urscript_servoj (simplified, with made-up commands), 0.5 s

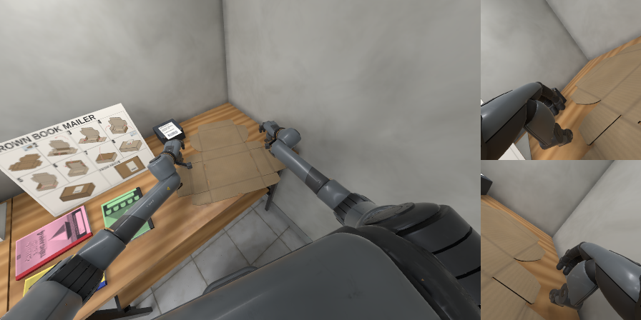R joints 12 35 -15 79 12 -24 29, 682 -388 48, 42 -2 -91, 91 -4 42, 40, tips 17 19 123, 26 75 124, 6 75 125, -15 75 121. L joints 34 22 -52 69 -15 -31 67, 712 42 51, 41 -10 -90, -88 22 -43, 40, tips 17 -19 123, 26 -75 124, 6 -75 125, -15 -76 121. Torso joints 702. Base. Head -22 51. Camera 121 -28 651, 58 -23 -78, -37 -93 0
right: servoj([0.2036, 0.6130, -0.2647, 1.3806, 0.2030, -0.4179, 0.5070])
right: rq_move(150)
right: set_thumb([0.017, 0.019, 0.123])
right: set_index([0.026, 0.075, 0.124])
right: set_middle([0.006, 0.075, 0.125])
right: set_ring([-0.015, 0.075, 0.121])
left: servoj([0.5980, 0.3918, -0.9022, 1.2121, -0.2580, -0.5331, 1.1646])
left: rq_move(150)
left: set_thumb([0.017, -0.019, 0.123])
left: set_index([0.026, -0.075, 0.124])
left: set_middle([0.006, -0.075, 0.125])
left: set_ring([-0.015, -0.076, 0.121])
set_torso([0.702])
set_base([0.000, 0.000, 0.0000])
set_head([-0.3780, 0.8926])

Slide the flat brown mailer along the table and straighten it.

right: servoj([0.2093, 0.5577, -0.2619, 1.2961, 0.1627, -0.3537, 0.4948])
right: rq_move(149)
right: set_ring([-0.016, 0.075, 0.121])
left: servoj([0.5712, 0.3300, -0.8753, 1.1081, -0.3617, -0.4640, 1.2109])
left: set_ring([-0.016, -0.076, 0.121])
